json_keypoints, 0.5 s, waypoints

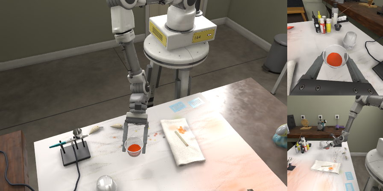R 455 -415 89, 72 -41 -56, -49 -87 0, 63. Camera 967 -589 844, -69 29 -67, 39 92 0
{"arm": {"points": [367.7, -366.7, 155.8, 474.8, -379.4, 88.9, 434.4, -451.4, 88.9]}}

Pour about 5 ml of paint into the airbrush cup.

{"arm": {"points": [311.8, -421.5, 224.1, 407.7, -431.9, 141.9, 365.2, -501.3, 141.4]}}
